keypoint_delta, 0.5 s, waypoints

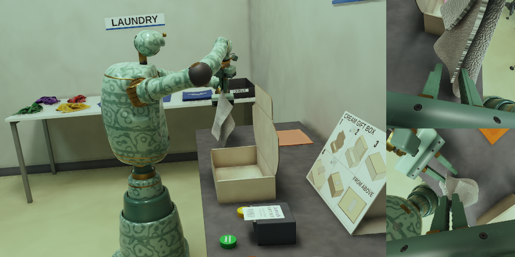R 120 323 1766, -1 97 25, 85 14 -52, 6. L 120 457 1811, 1 61 -79, -100 -1 -2, 28. Base. Camera 638, -2 27 96, 100 8 0

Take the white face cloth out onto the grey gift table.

R500500500496499503504500498 L500502495 B500500500
